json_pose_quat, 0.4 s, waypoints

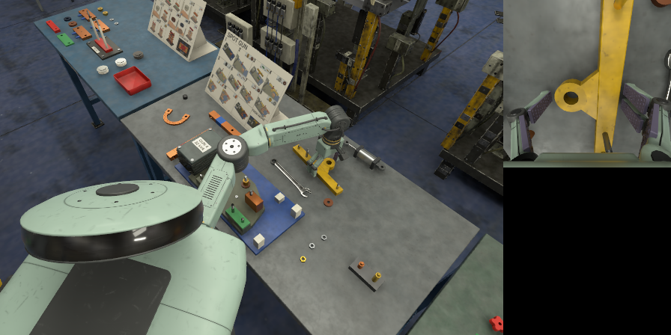R 796 -312 14, 0 0 -100, -75 66 0, 110. Base. Camera -41 -262 1005, 59 17 -79, 28 -96 0
{"arm": {"position": [0.796, -0.312, 0.014], "rotation": [0.002, 0.412, -0.911, 0.000], "gripper": 0.110}, "base": [0.000, 0.000, 0.000]}

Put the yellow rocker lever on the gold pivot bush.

{"arm": {"gripper": 0.083}}
